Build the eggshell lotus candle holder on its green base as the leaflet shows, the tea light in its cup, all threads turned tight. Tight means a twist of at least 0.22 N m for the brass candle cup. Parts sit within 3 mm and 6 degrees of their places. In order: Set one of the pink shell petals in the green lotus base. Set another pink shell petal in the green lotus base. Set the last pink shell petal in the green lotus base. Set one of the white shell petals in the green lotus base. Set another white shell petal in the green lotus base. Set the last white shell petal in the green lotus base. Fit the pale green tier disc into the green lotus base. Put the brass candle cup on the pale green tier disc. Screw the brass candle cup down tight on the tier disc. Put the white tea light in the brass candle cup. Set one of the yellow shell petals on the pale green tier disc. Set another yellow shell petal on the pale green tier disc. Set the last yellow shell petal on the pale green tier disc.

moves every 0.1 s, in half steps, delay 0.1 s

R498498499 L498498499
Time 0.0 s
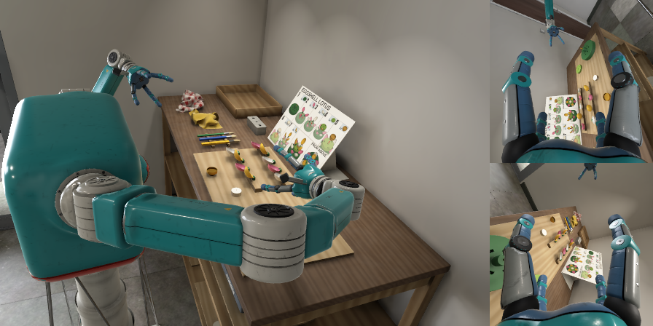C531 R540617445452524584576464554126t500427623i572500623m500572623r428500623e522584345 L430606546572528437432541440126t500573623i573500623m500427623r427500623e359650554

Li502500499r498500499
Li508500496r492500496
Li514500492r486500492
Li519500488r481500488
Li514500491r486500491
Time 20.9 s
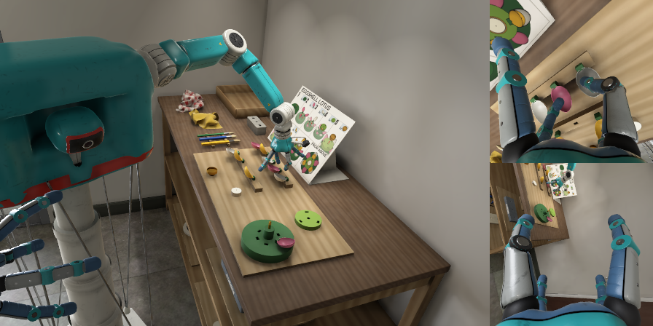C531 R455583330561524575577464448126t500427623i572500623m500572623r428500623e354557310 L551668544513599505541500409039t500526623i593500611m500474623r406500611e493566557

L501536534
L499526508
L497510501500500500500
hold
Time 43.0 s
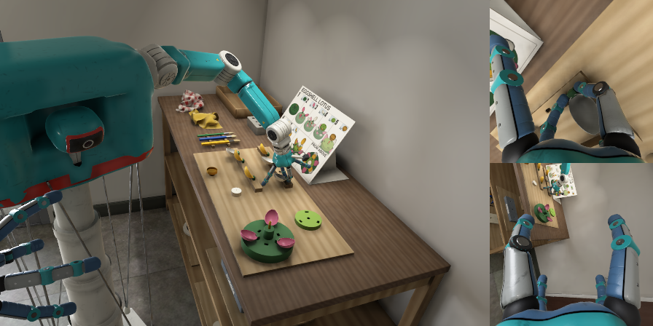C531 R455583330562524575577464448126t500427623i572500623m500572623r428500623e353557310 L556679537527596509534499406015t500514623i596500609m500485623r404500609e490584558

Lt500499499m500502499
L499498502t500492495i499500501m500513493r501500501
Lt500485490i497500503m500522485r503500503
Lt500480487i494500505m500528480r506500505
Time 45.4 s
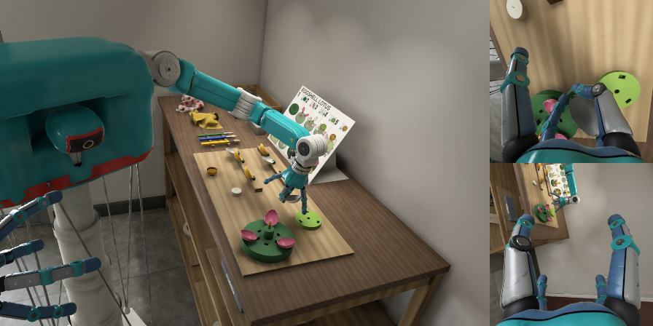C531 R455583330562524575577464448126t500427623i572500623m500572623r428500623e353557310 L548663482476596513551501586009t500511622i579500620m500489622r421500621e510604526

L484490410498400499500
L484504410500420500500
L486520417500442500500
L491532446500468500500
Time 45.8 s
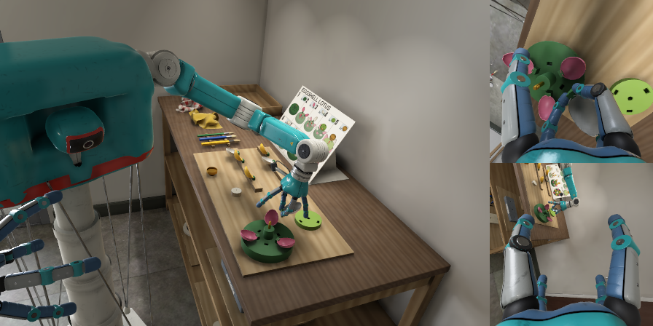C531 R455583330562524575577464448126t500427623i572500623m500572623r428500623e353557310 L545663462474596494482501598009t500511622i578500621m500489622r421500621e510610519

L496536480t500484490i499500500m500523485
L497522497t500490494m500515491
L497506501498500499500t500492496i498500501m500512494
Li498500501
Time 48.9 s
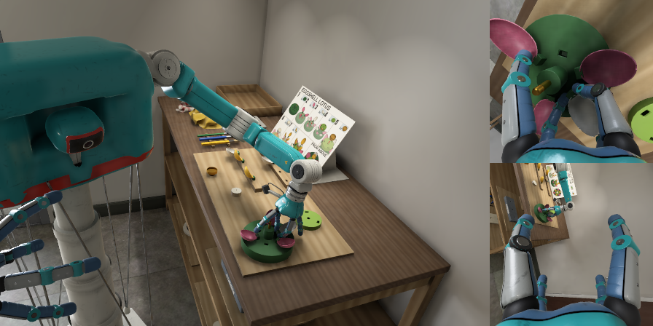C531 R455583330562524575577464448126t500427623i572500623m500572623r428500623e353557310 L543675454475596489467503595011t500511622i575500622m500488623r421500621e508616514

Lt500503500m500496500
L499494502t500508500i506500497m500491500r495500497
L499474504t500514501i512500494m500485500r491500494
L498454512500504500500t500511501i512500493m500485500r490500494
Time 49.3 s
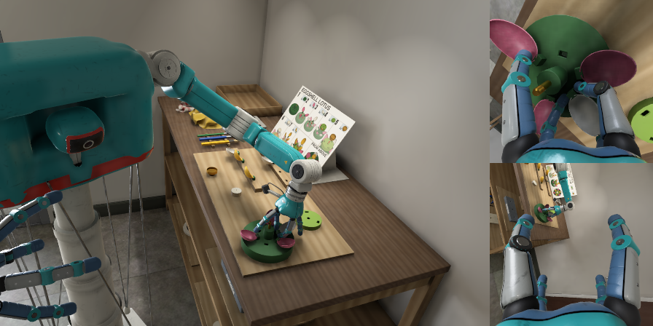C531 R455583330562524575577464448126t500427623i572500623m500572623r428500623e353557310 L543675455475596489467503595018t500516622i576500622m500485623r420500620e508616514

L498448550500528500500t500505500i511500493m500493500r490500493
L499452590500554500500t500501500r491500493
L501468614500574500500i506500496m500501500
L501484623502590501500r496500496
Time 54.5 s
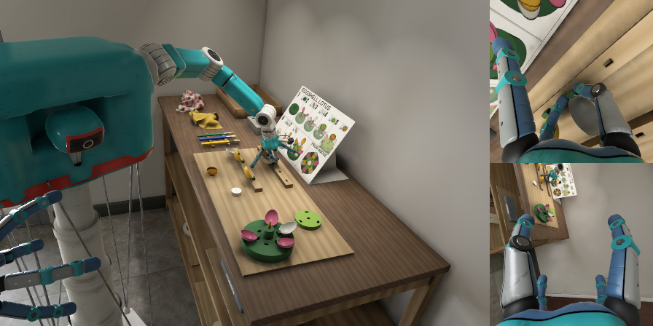C531 R455583330562524575577464448126t500427623i572500623m500572623r428500623e353557310 L546679568527596509534500406014t500511624i593500611m500484623r404500608e473584567

Lt500495497m500505497
Lt500486492i501500499m500515491r502500502
Lt500479488i498500502m500523484r505500504
L498490499t500479487i495500504m500525482r506500505
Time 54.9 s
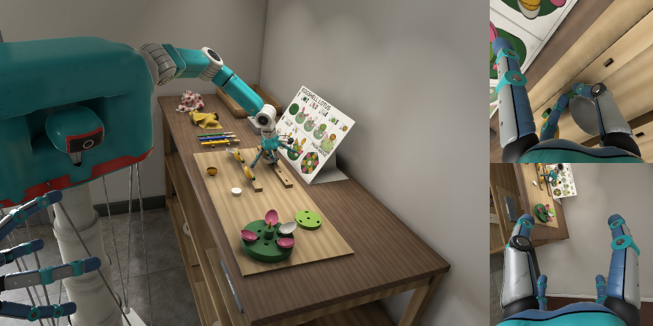C531 R455583330562524575577464448126t500427623i572500623m500572623r428500623e353557310 L546679568527596509534500406011t500511623i593500611m500487622r404500609e473584567

L497482501t500481488i495500504r505500504
L499472502i495500504m500526482r505500504
L499464496500498500500i496500503r505500504
L498458468500496500500r506500504
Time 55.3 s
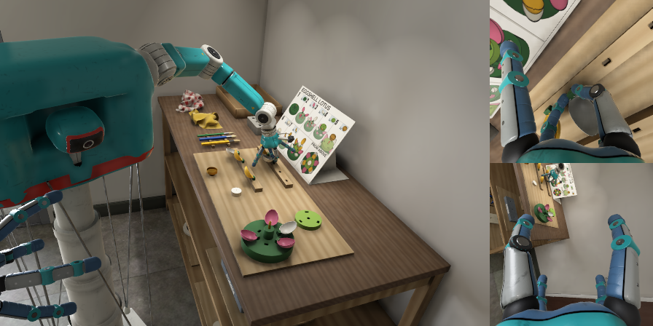C531 R455583330562524575577464448126t500427623i572500623m500572623r428500623e353557310 L546676568527596510534500406009t500509622i588500615m500487622r410500614e473581568

L496454437500490500500
L493458403500482500500e509476499
L489466378499476502500i499500501r503500502
L490470368499470502500r504500502
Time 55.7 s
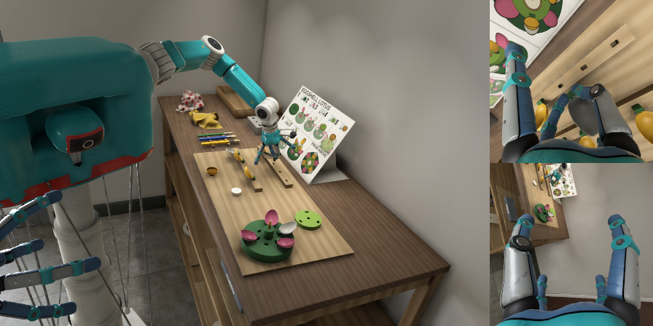C531 R455583330562524575577464448126t500427623i572500623m500572623r428500623e353557310 L544667555526596512541500409009t500509622i586500617m500487622r416500618e474574568

L490470366499464502500
L489470365497462501500
L488470367497460501500r503500501
L488470367497458503500
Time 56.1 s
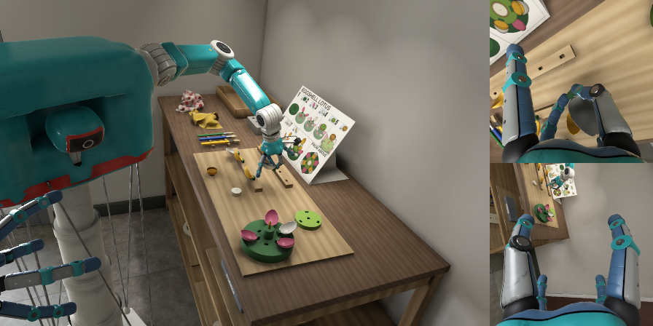C531 R455583330562524575577464448126t500427623i572500623m500572623r428500623e353557310 L542660525521596517563500422009t500509622i584500618m500487622r420500620e485577562

L488470367497456503500r503500501
L489470365497458501500
L489468363497460501500
L489468365497462501500e569552395
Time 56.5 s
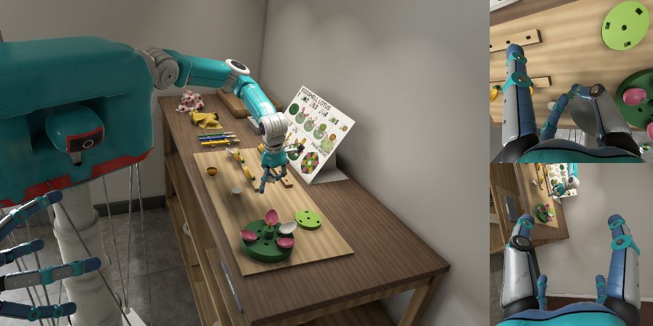C531 R455583330562524575577464448126t500427623i572500623m500572623r428500623e353557310 L539654496514597522584500446009t500509622i584500618m500487622r424500621e500590548

L489468365497464503500e576514388
L489468365497466501500e573490385
L490474368497472501500e563482382
L490508380497480501500e546486389
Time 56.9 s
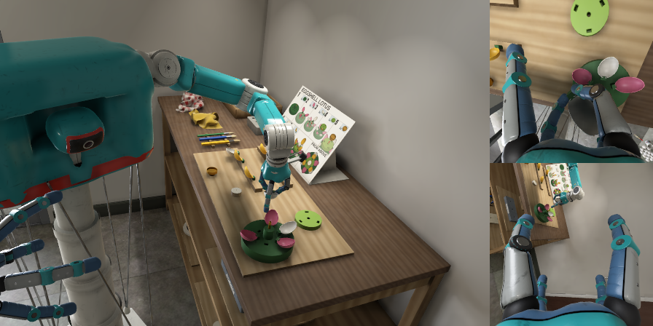C531 R455583330562524575577464448126t500427623i572500623m500572623r428500623e353557310 L536648466506597524596501471009t500509622i584500618m500487622r424500621e516596524

L491548402498486499500e526504405
L494578437e503530434
L495590471
L496576492
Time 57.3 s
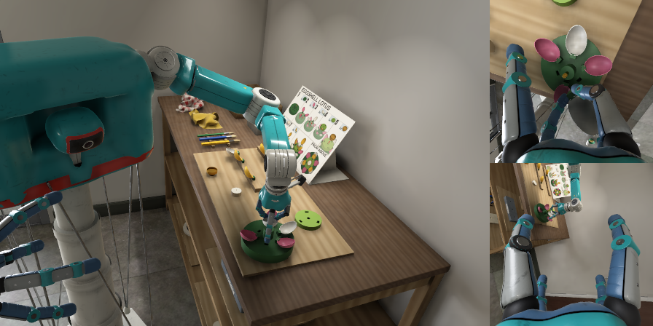C531 R455583329562524575577464448126t500427623i572500623m500572623r428500623e353557310 L535657444503597524598501482009t500509622i584500618m500487622r424500621e522597503

L497552501
L499524502
hold
L499498502
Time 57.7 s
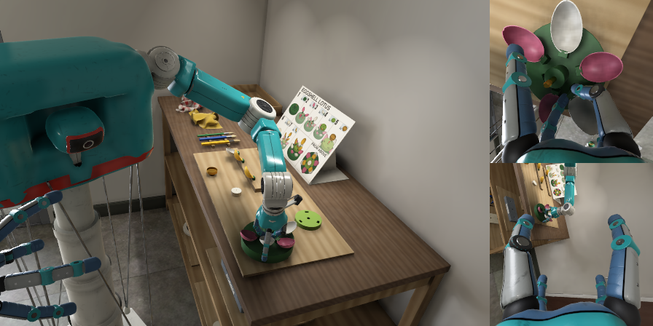C531 R455583330562524575577464448126t500427623i572500623m500572623r428500623e353557310 L534670443503597524598501482009t500509622i584500618m500487622r424500621e520603500

L499498502
hold
hold
hold
Le489520501
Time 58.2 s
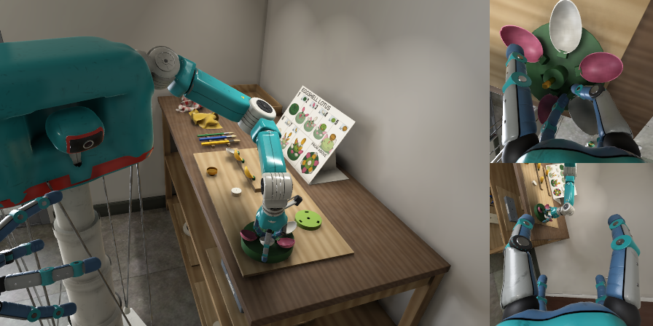C531 R455583330562524575577464448126t500427623i572500623m500572623r428500623e353557310 L535670443503597523598501482009t500509622i584500618m500487622r424500621e520603501

Le477542501
Le472548501
Le469548498
Le468548494
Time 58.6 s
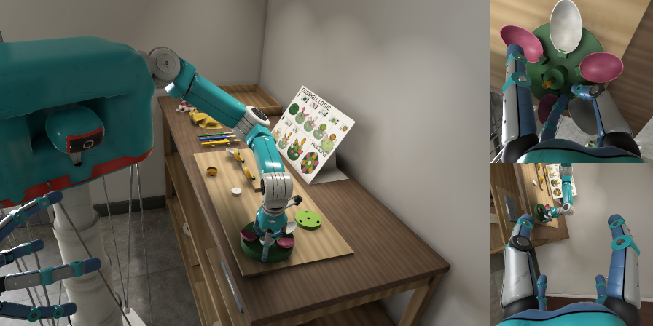C531 R455583330562524575577464448126t500427623i572500623m500572623r428500623e353557310 L535670443503597523598501482009t500509622i584500618m500487622r424500621e516610501

Le467546491
Le468542489
L497498501
hold
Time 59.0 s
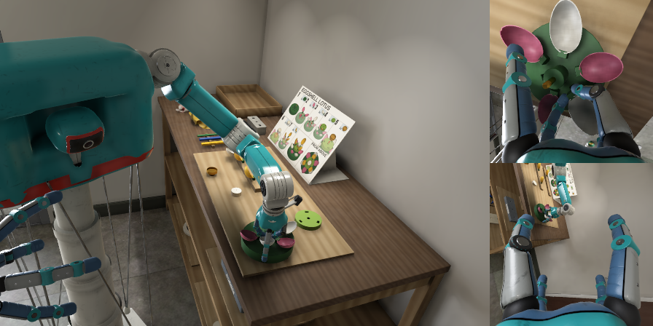C531 R455583330562524575577464448126t500427623i572500623m500572623r428500623e353557310 L534670443503597523598501482009t500509622i584500618m500487622r424500621e508620499

L499496502
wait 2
L499498502
L499504504501500503500
L499508504
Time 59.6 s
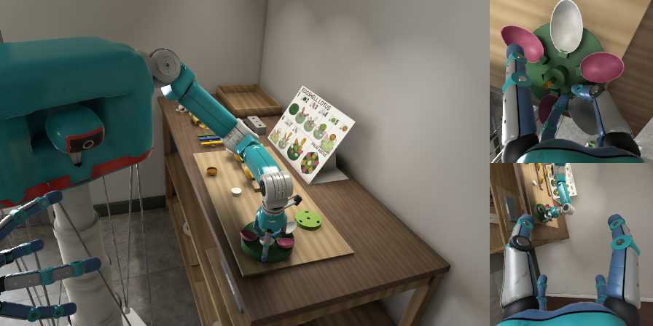C531 R455583330562524575577464448126t500427623i572500623m500572623r428500623e353557310 L535670443503597523598501482009t500509622i584500618m500487622r424500621e508620499

L497508501499500502500e506494500
L497506501e509488503
L499506502e508490501
L499506502e506492500
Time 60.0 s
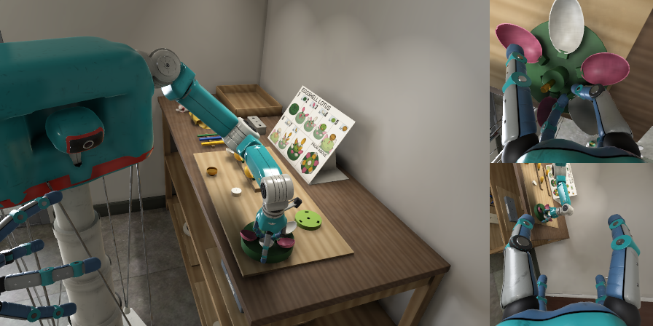C531 R455583330562524575577464448126t500427623i572500623m500572623r428500623e353557310 L534672444502597524598503482009t500509622i584500618m500487622r424500621e509619499

L500506500e506492500
L500508500e506492500
L499508502500500500500e506494500
L499506502e506494500
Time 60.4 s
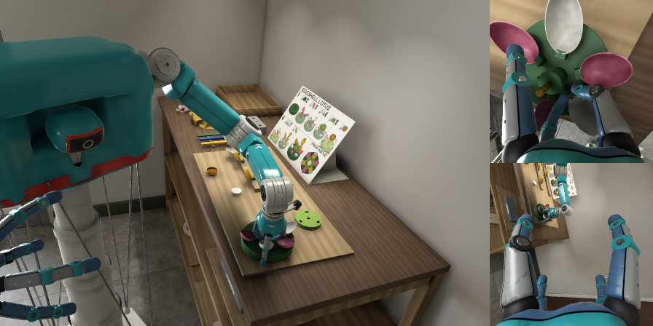C531 R455583330562524575577464448126t500427623i572500623m500572623r428500623e353557310 L534674444502597524598503482009t500509622i584500618m500487622r424500621e510617500

hold
hold
L499500502
hold
Lt500486492m500521487r501500500
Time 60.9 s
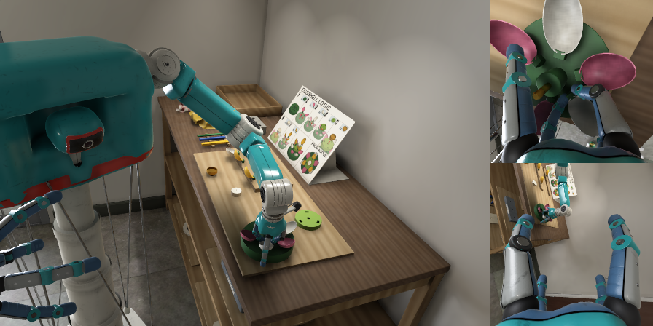C531 R455583330562524575577464448126t500427623i572500623m500572623r428500623e353557310 L534675444502597524598503482009t500509622i584500618m500487622r424500621e511617500

Lt500495498m500508497r501500500
L499502502t500501500m500499500r499500500
Lt500502500m500498500r499500500
L499500502t500504500m500497500
Lt500505500m500497500
L497494501t500517500i506500496m500487500r491500495
L497476501t500518500i509500493m500484500r486500492e511484504
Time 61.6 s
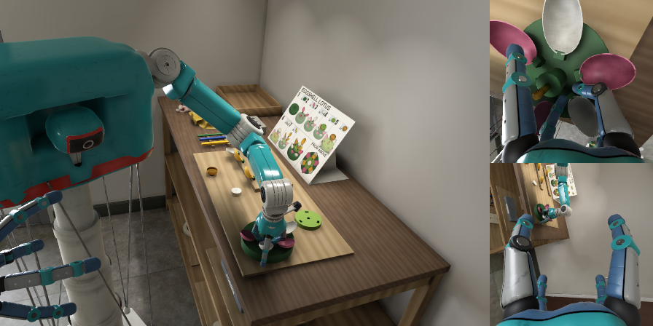C531 R455583330562524575577464448126t500427623i572500623m500572623r428500623e353557310 L535675444502597524598503482015t500512622i584500618m500484622r424500621e511617500

L499452504t500513500m500484500r486500492e526462511
L499422516t500508501i506500495m500493501r489500492e529450527
L494404536500498500500t500501501i505500496m500502501r493500494e523450546
L486426573496484501500t500498501e502462581
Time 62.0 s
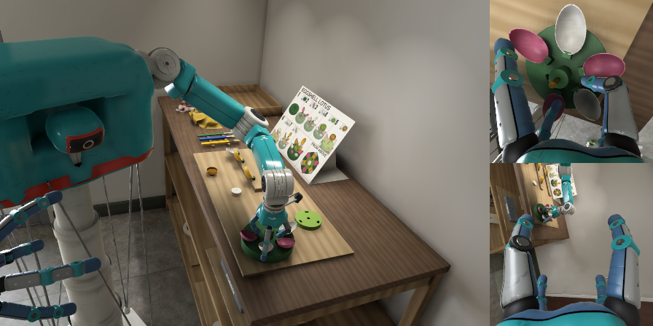C531 R455583329562524575577464448126t500427623i572500623m500572623r428500623e353557310 L534666445502597524598503482047t500529622i593500612m500469622r408500612e515610503

L478460609493470502500t500497500m500504500r498500498
L475486624491458501500r496500496
L474500626488450498500t500499500
L475504618488448498500m500501500
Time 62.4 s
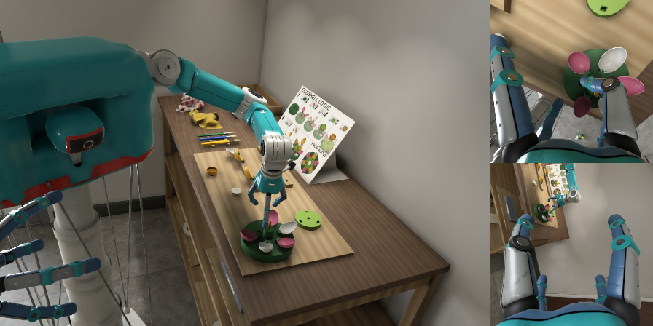C531 R455583330561524575577464448126t500427623i572500623m500572623r428500623e353557310 L530656466497598519600502502041t500527623i596500609m500473623r409500613e512601526

L477504611489448496500e432450608
L479506607489448494500
L478506602489448494500e416458586
L477506600489446494500e399492574
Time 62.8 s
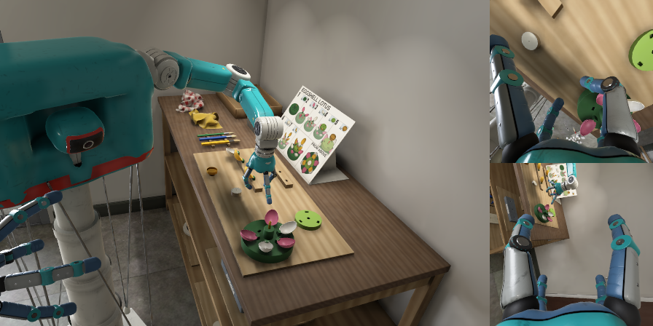C531 R455583330561524575577464448126t500427623i572500623m500572623r428500623e354557310 L525657491495600507591501541040t500526623i596500609m500474623r408500612e497590551

L475508610490440492500e377508570
L474508622491432489500e363506561
L472506628492430485500
L471506630495430484500e355514529
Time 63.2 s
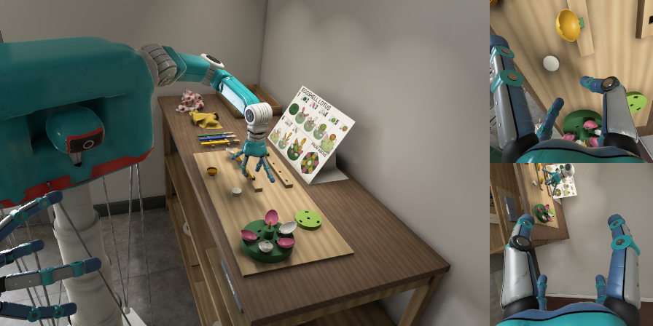C531 R455583330561524575578464448126t500427623i572500623m500572623r428500623e354557310 L520659514500600497563502578039t500526623i596500609m500474623r408500612e471589567

L473506630497430484500e352554501
L472506628497432484500e358586469
L470508627501438485500e383582454
L468510624503442486500e413564452
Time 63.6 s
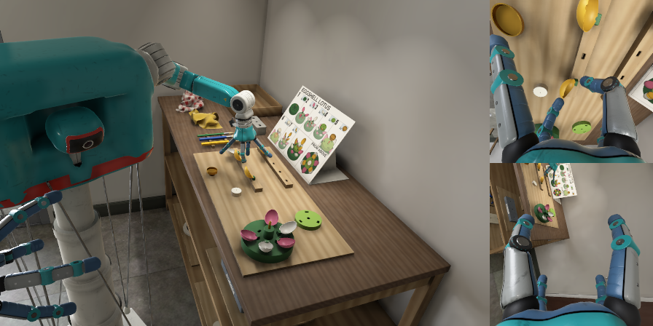C531 R455583330561524575577464448126t500427623i572500623m500572623r428500623e353557310 L515660542515599497515501599039t500526623i596500609m500474623r408500612e438599567

L472512621502448488500e441536467
L472514619503456491500e461512483
L476528602504470493500
L483544575504482495500
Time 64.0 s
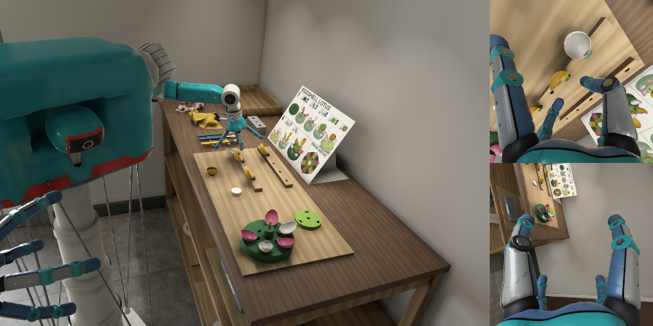C531 R455583330562524575577464448126t500427623i572500623m500572623r428500623e353557310 L509663570523597506475500597039t500526623i596500609m500474623r408500612e424608560

L492548542
L497542514
L499524502500498500500
L500508500
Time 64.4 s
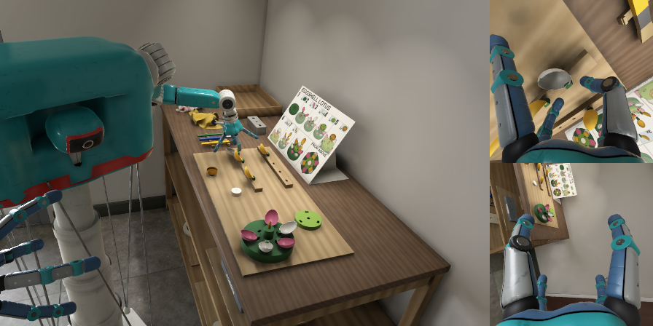C531 R455583330562524575577464448126t500427623i572500623m500572623r428500623e353557310 L506673581525596509467500594039t500526623i596500609m500474623r408500612e424611558

hold
hold
hold
L505506497t500495500m500505500
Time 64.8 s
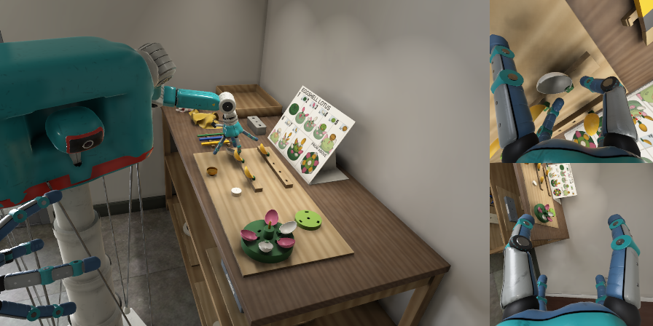C531 R455583330562524575577464448126t500427623i572500623m500572623r428500623e353557310 L506674581525596509466500594039t500526623i596500609m500474623r408500612e424612557

L508514496501500498500
L507516498t500495500m500505500
L504516499t500495500m500505500
L504510499t500495500m500505500
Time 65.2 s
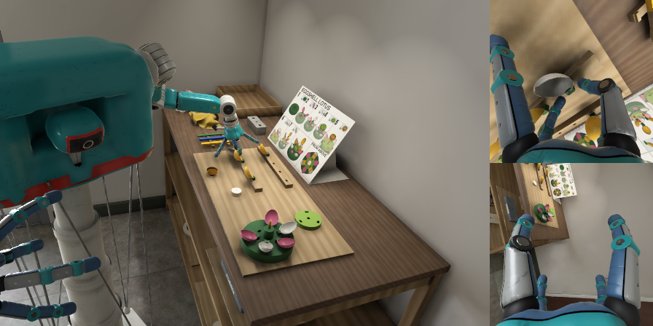C531 R455583330562524575577464448126t500427623i572500623m500572623r428500623e353557310 L508678580526596510466500594029t500521623i596500609m500479623r408500612e425613556

Lt500495500m500505500
Lt500495500m500505500
Lt500495500m500505500
Lt500495500m500505500
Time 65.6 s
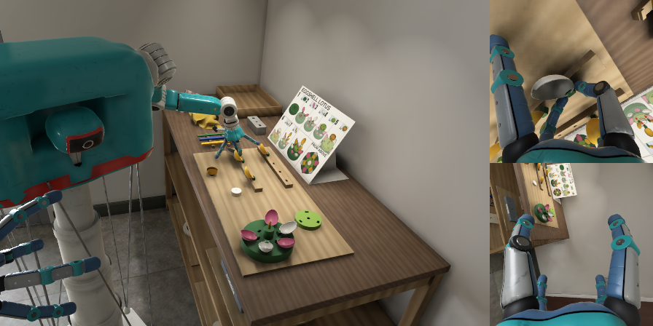C531 R455583330562524575577464448126t500427623i572500623m500572623r428500623e353557310 L508679580526596510466500594017t500515623i596500609m500484623r408500612e426614556

Lt500495500m500506500
Lt500499499m500502499
Lt500492495i499500501m500512493r497500497
Lt500485490i497500503m500522485r499500499
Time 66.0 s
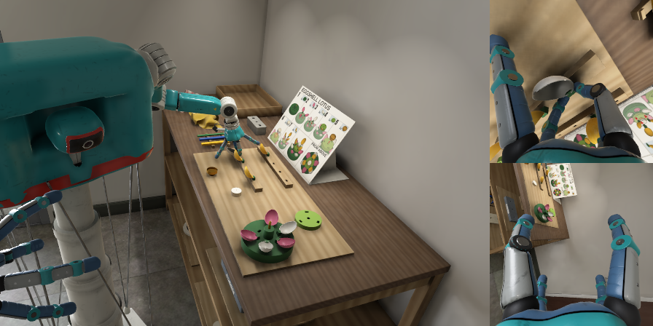C531 R455583330562524575577464448126t500427623i572500623m500572623r428500623e353557310 L508678580526596510466500594012t500512624i596500609m500487624r408500612e426614556

Lt500480487i494500505m500528480r502500502
Lt500481488i494500505m500526481r504500503
L500492500i494500504r504500503
L500484500i495500504r504500503
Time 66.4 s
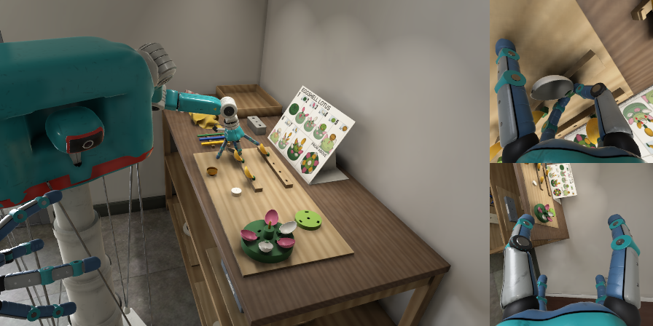C531 R455583330562524575577464448126t500427623i572500623m500572623r428500623e353557310 L508678580526596510466500594009t500511622i591500613m500488622r411500615e426614556

L499474502i494500504r504500502
L498464499i494500504r502500501
L501444490i496500502r502500501
L508426477500502500500i497500502m500526482r505500503
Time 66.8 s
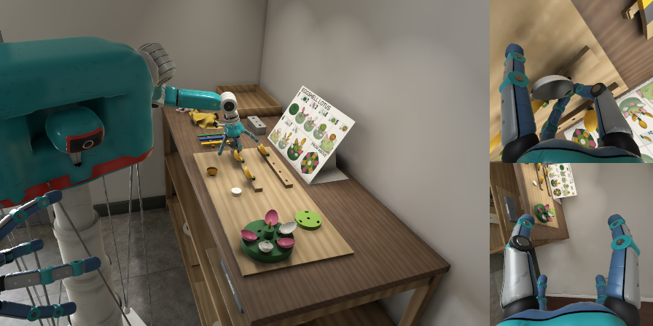C531 R455583330562524575577464448126t500427623i572500623m500572623r428500623e353557310 L508672580526596510466500594009t500511622i584500618m500488622r416500618e425612557

L518424447500510500500i497500502
L527430414500520500500e515508499
L530452392499524502500i499500500e527526490
L534474381499528502500
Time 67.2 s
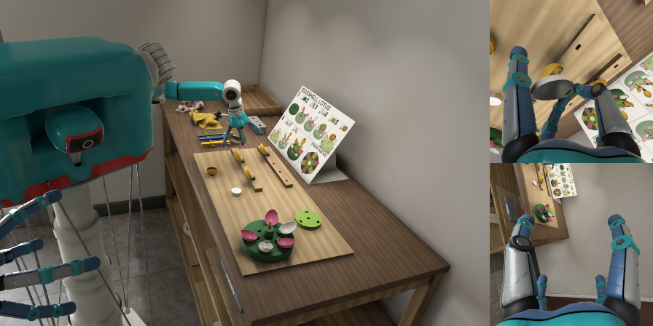C531 R455583330562524575577464448126t500427623i572500623m500572623r428500623e353557310 L513657565527596507476499597009t500511622i581500620m500488622r420500620e425609559

L535490377499532502500
L533498378499534502500i498500501
L530504375497536501500i496500502
L528506374499536502500e568512498
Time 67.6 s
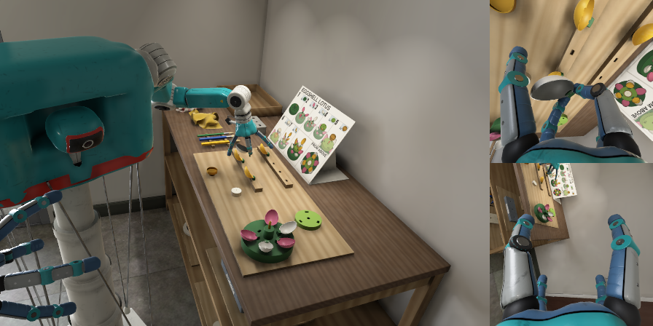C531 R455583330562524575577464448126t500427623i572500623m500572623r428500623e353557310 L520655538526597501500499600009t500511622i580500620m500488622r420500620e436614558

L525506376499538502500e575508496
L521508374499538502500e579518485
L518508373499536502500i498500501
L516506372500536500500
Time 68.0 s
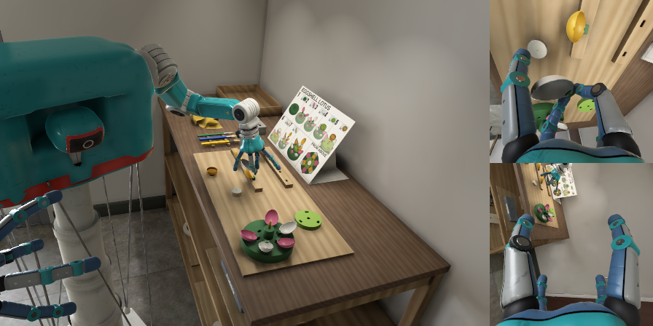C531 R455583330562524575577464448126t500427623i572500623m500572623r428500623e353557310 L525657510524597494528499596009t500511622i577500621m500488622r420500620e452617556

L513508375500536500500
L511510375499534502500
L509514374499530502500
L508518376499526502500
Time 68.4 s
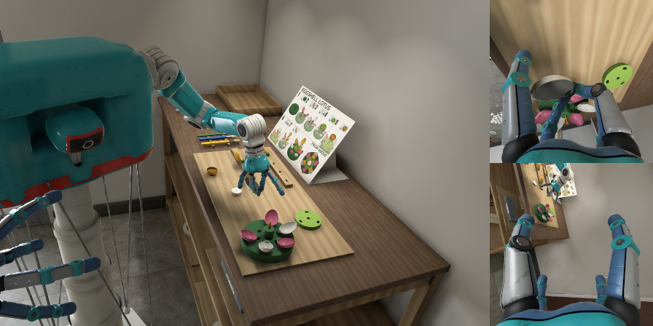C531 R455583330562524575577464448126t500427623i572500623m500572623r428500623e353557310 L528660481521597488553499585009t500511622i576500622m500488622r420500620e471623546

L506526390499520502500
L502532412498516499500
L500534445
L499532478500502500500
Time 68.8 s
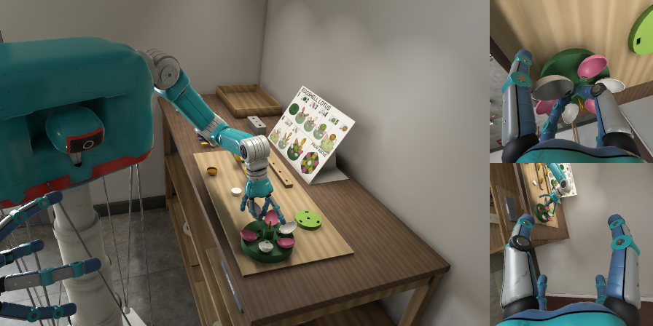C531 R455583329562524575577464448126t500427623i572500623m500572623r428500623e353557310 L529666459519597485564499577009t500511622i576500622m500488622r420500620e483629530

L500518494
L500504500
hold
hold
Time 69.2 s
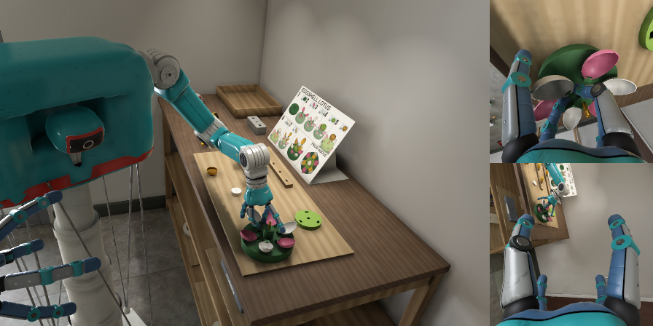C531 R455583330562524575577464448126t500427623i572500623m500572623r428500623e353557310 L529670457518597486564499577009t500511622i576500622m500488622r420500620e483631527

hold
hold
hold
hold
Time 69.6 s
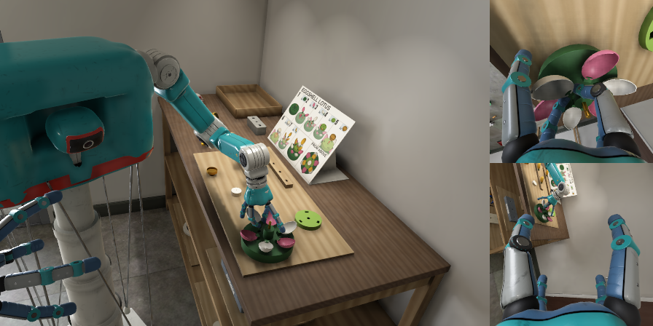C531 R455583330562524575577464448126t500427623i572500623m500572623r428500623e353557310 L529670457518597485564499577009t500511622i576500622m500488622r420500620e483631527

hold
L497500501
L498504499501502503500
L499508497503502505500
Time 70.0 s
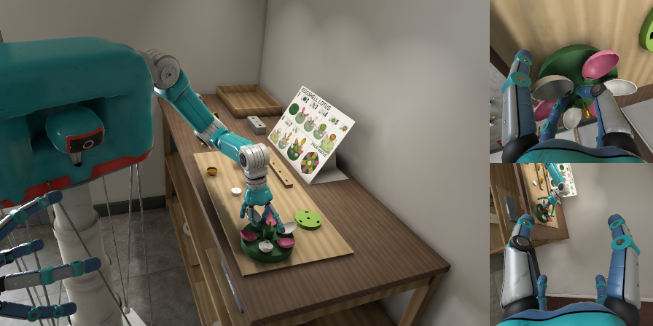C531 R455583330562524575577464448126t500427623i572500623m500572623r428500623e353557310 L529671458518597486564499576009t500511622i576500622m500488622r420500620e483631527

L498508499
L498508499
L499508502
L499508502
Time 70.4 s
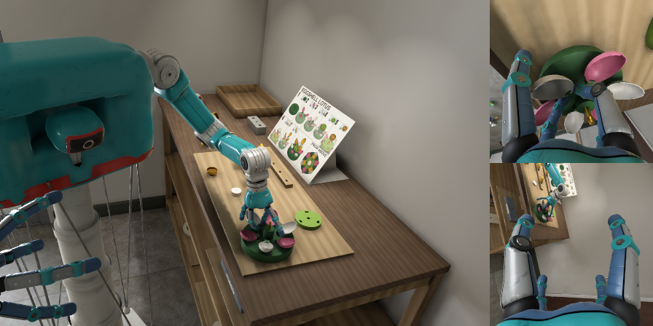C531 R455583330562524575577464448126t500427623i572500623m500572623r428500623e353557310 L529673457516598486565500576009t500511622i576500622m500488622r420500620e483631526

L499510502
L499512502
L499510502
L497506501
